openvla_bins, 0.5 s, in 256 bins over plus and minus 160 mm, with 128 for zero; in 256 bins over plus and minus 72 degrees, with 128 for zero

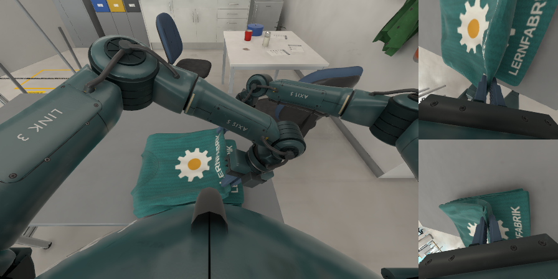R 45 -33 589, -48 58 66, 88 32 36, 7. L 52 123 451, -47 58 66, 88 31 36, 8. Base. Head 0 49. Camera 1364, 0 -66 -75

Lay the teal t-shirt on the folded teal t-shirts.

136 132 134 128 127 129 17 136 133 134 128 127 129 10 128 128 128 128 128
